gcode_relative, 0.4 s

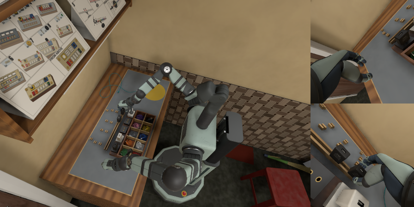R 576 -149 63, 1 1 -100, 100 -8 1, 33, tips 12 16 104, 20 61 105, 6 62 105, -8 34 56. L 501 290 160, 1 0 -100, -100 0 -1, 32, tips 13 -17 104, 20 -62 105, 5 -62 106, -8 -34 55. Base. Camera 292 559 1224, 4 -59 -81, -97 -21 10

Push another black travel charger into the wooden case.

T1 G91 G1 X0.0 Y0.0 Z0.0 A0.0 B0.0 C0.0 S22.0
T1 M100 (thumb) 0.5 6.0 0.0
T1 M100 (index) 0.0 -7.0 0.0
T1 M100 (middle) 0.0 -5.6 0.1
